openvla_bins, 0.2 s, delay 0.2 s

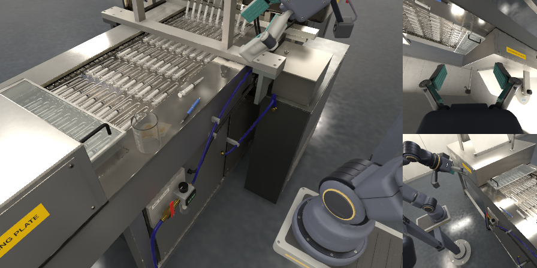R 71 -163 458, -66 37 65, -12 81 -58, 96. Camera 1503, 1 -71 -71

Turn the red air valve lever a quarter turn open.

118 138 145 143 122 103 117
